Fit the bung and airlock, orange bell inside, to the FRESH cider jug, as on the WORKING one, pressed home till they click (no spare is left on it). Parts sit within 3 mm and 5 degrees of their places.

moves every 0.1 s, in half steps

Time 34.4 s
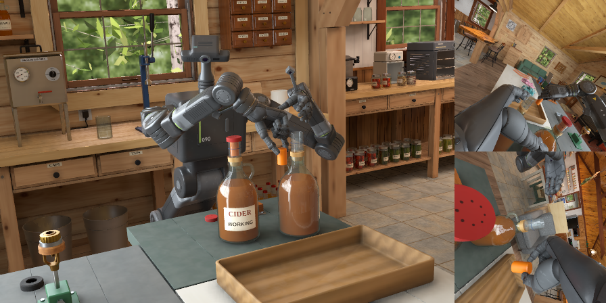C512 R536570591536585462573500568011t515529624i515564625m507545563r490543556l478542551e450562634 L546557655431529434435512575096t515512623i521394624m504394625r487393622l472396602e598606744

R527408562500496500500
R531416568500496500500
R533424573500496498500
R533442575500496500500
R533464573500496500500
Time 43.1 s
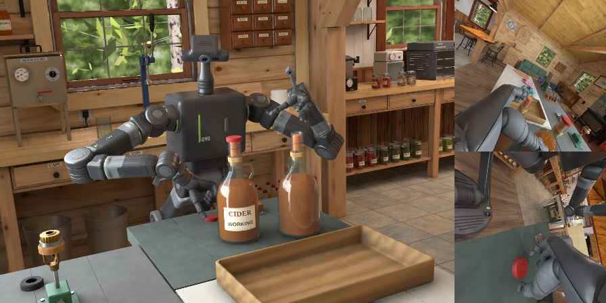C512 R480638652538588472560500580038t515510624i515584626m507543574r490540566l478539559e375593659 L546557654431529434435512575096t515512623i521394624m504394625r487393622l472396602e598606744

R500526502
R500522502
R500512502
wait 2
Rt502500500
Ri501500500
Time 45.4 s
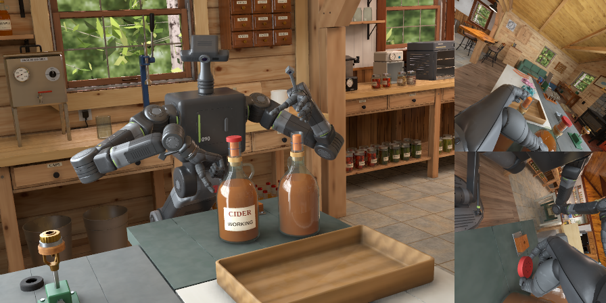C512 R488612648537588470562500578025t515519624i515574625m507544565r490541558l479540553e383591651 L546557654431529434435513575096t515512623i521394624m504394625r487393622l472396602e598606744

R550396477i501494499l500501500e575478445
R554398475500504500500t500508499i500492499e581472447
R558402473500504500500t501509499i501491499m500500499r500501499l500501499
R560404471500504500500t501511498i501490498m500500498r500501498
R564404471500504498500t501509499i501491499
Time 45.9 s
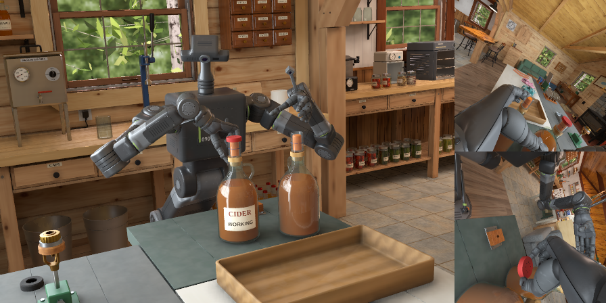C512 R503587641536588470565500576025t514519624i515574625m507545564r490542557l478542552e405584637 L546557654431529434435512575096t515512623i521394624m504394625r487393622l472396602e598606744

R566408469498504498500t500506499i500495499
R571414467498504500500m500500501r500500501
R575416465498504500500m500500502l501499501
R579422463500504500500t500507499i501493499
R581428461500504498500t500509499i501491499m499500500
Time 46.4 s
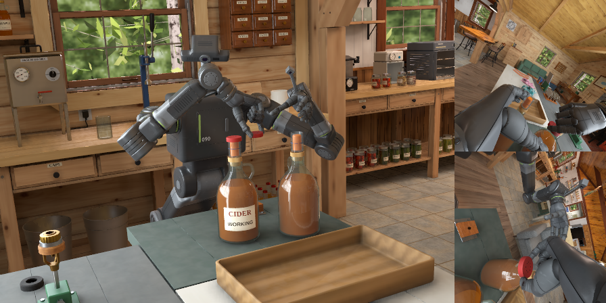C512 R522566631535588469567500574025t514519624i515574625m507545565r490542558l479541552e428570632 L546557654431529434435512575096t515512623i521394624m504394625r487393622l472396602e598606744

R587440457498504498500t501510499i502490499m500500499r500500499l500501499
R593452455498504498500t501511498i502489498m500500498
R591472455498504500500t501513498i501488498r500501498
R583490459i501487498
R567508465498504498500
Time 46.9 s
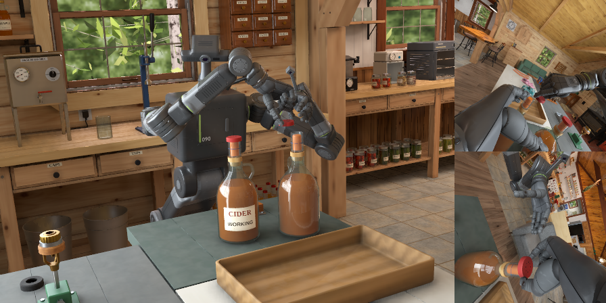C512 R545558620534588468569500572024t514520624i515573625m507545563r490543556l478542551e452557635 L547557655431529434435512575096t515512623i521394624m504394625r487393622l472396602e598606744

R548516475
R528516482
R510508492t501511498i501490498
R500502498t501507499i501494499
Rt501506499i501495499m500500501r500500501
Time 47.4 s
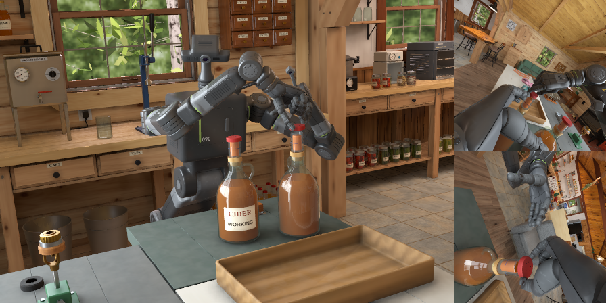C512 R550561617534588467570500572025t514520624i515574625m507545563r490543556l478542551e458556638 L547557655431529434435512575096t515512623i521394624m504394625r487393622l472396602e598606744

Rr500499502l500499501
Rm500500502
Rt500506499l501499501
R496498502
R494498502
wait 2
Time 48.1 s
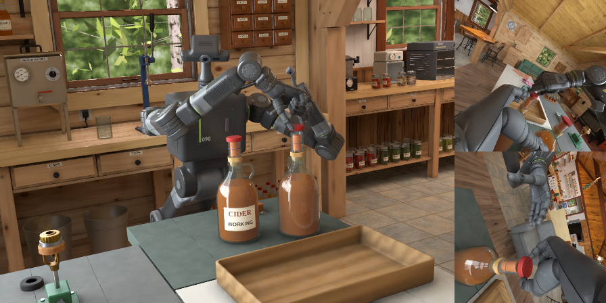C512 R550561617534588467570500572025t514519624i515574625m507545565r490542558l479541553e458557637 L547557655431529434435512575096t515512623i521394624m504394625r487393622l472396602e598606744

hold
R496502500496500502500
R496508500492500504500
R496512500492500504500
R496514502
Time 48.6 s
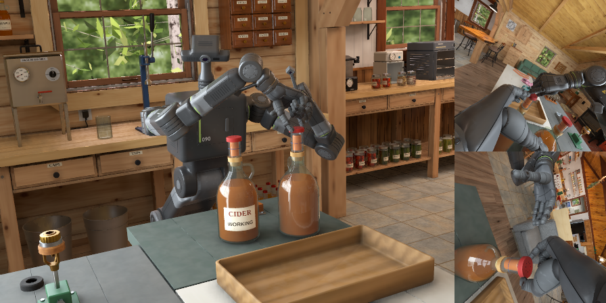C512 R550563617532587463570504571025t514519624i515574625m507545565r490542558l479541553e457557637 L547557655431529434435512575096t515512623i521394624m504394625r487393622l472396602e598606744

R496514500
R498512500
hold
hold
R496498502
hold
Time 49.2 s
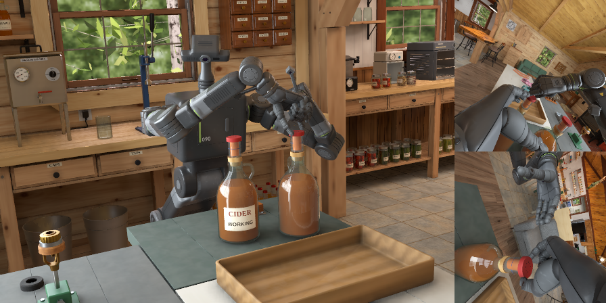C512 R550565617532587463570504571025t514519624i515574625m507545565r490542558l479541553e457559637 L547557655431529434435512575096t515512623i521394624m504394625r487393622l472396602e598606744

hold
Rt501503500i500497500
R498498500500498500500t501500500i500499500
Rt500499500i500501500
R496496502t500498500i500502500
R494484500t499498500i500502500
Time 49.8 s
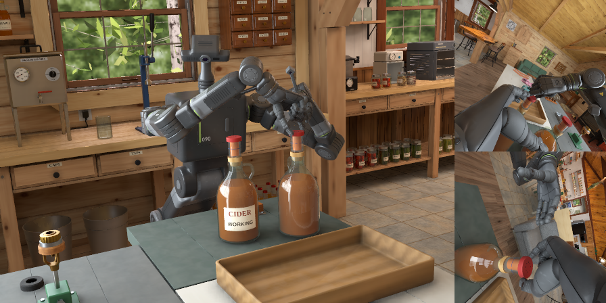C512 R549565617533587463569504572028t515517624i515576625m507545565r490542558l479541553e457559637 L547557655431529434435512575096t515512623i521394624m504394625r487393622l472396602e598606744

R490472496500502500500t500497500i500503500
R484466492t500494500i500506500m500499503r500500502l500499502
R478472488m500499505r500500503l500499504
R472482482m500500506r500500504l500499503
R470494480m500500505r500500503
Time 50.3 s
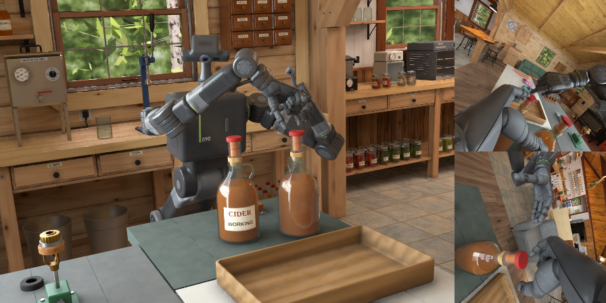C512 R545559613532587463570505571036t514511624i515582625m507544571r490542562l479539556e456555637 L547557655431529434435512575096t515512623i521394624m504394625r487393622l472396602e598606744

R474506484m500500504l500500502
R482518492t501500500r500500502
R490522496
R494522498r500500502l500500502
R496524498r500499501
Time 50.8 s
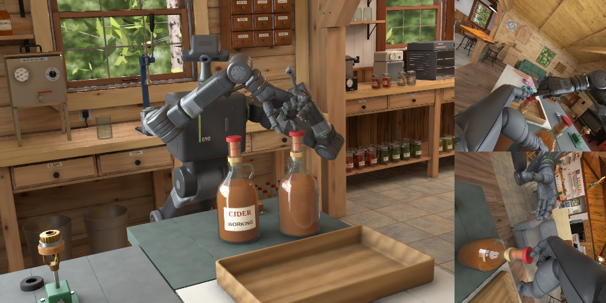C512 R542562612533587463570503572037t515511624i513583625m507544574r490542564l478539558e452558635 L546557655431529434435513575096t515512623i521394624m504394625r487393622l472396602e598606744

R496532494r500499501
R496538492i503499501r500499501l501500501
R496542492
R498544494i504498501r500499501
R500542494i505497501
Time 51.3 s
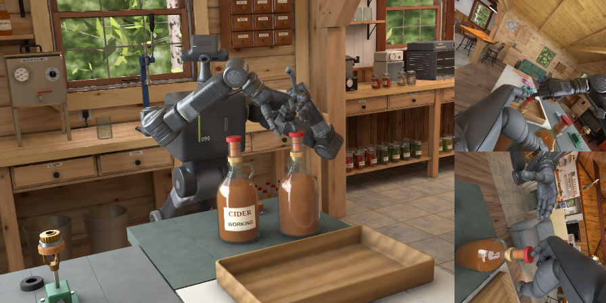C512 R541564611537586464570500571038t515511624i512585625m507544574r490540566l479539560e449561634 L546557655431529434435513575096t515512623i521394624m504394625r487393622l472396602e598606744

Ri505496501
Ri506495501
hold
R502528496t500493500i507502502
R504506498t500488500i508509502
R502480506t500485500i509515502
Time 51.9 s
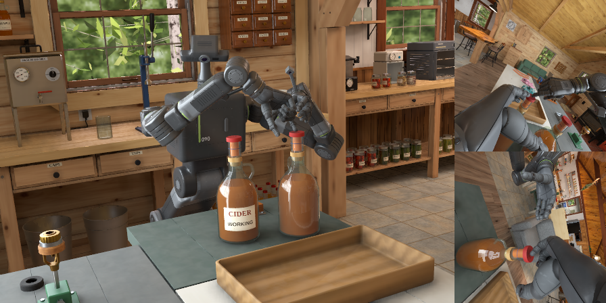C512 R541563611535587464570501571048t515503625i515588626m507544574r490540566l479539560e450560635 L546557655431529434435512575096t515512623i521394624m504394625r487393622l472396602e598606744

R492452520i509516500
R467438543i504512499
R437444565i496501499
R421468577i494497500
R421484573i495497500
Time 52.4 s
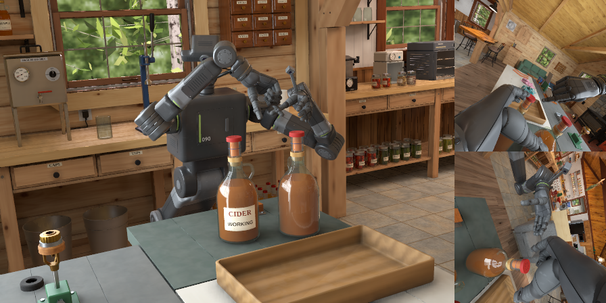C512 R530552624533587462570505571060t515495625i517596627m507544574r490540566l479539560e443555634 L546556655431529434435513575096t515512623i521394624m504394625r487393622l472396602e598606744

R429494567i497501499
R441498557
R459500541e474516496
Re492512498
R496500506
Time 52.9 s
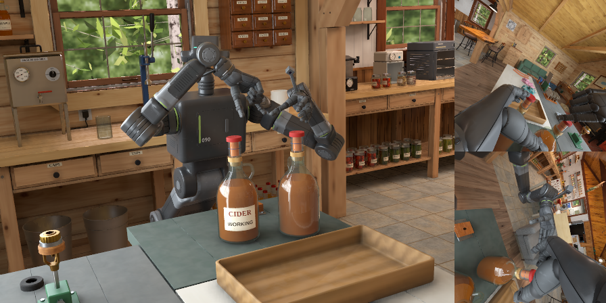C512 R519552634532587463570505571059t515495624i515594627m507544574r490540566l479539560e432558632 L546557655431529434435512575096t515512623i521394624m504394625r487393622l472396602e598606743

hold
hold
hold
hold
hold
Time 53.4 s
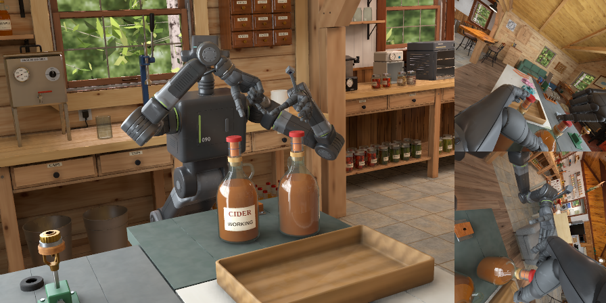C512 R519552634532587463570504571059t515495624i515594627m507544574r490540566l479539560e432558632 L546557655431529434435512575096t515512623i521394624m504394625r487393622l472396602e598606744

hold
hold
hold
hold
hold
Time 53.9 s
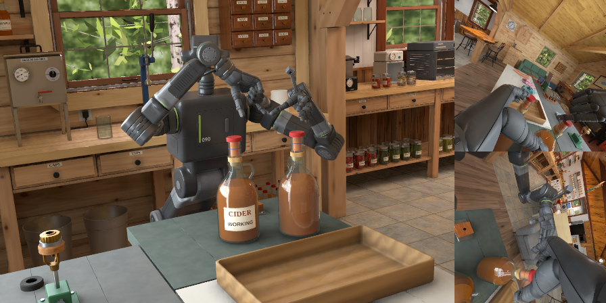C512 R519552634532587463570504571059t515495624i515594627m507544574r490540566l479539560e432558632 L546557655431529434435512575096t515512623i521394624m504394625r487393622l472396602e598606744

done
